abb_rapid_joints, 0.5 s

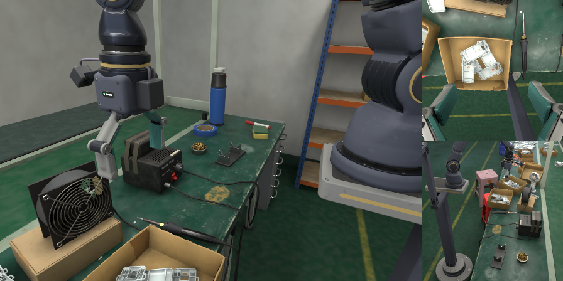R joints -23 23 2 115 -1 43 25, 449 153 240, 0 0 -100, 0 -100 0, 96. Camera 213 406 419, 37 -84 -39, -91 -42 3
MoveAbsJ [-22.7,22.5,1.9,114.6,-1.1,42.9,25.3], vmax, fine, tool0;
g_MoveTo 96.0;

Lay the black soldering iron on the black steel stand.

MoveAbsJ [-19.7,22.3,1.6,117.3,-0.9,40.4,21.5], vmax, fine, tool0;
g_MoveTo 56.0;
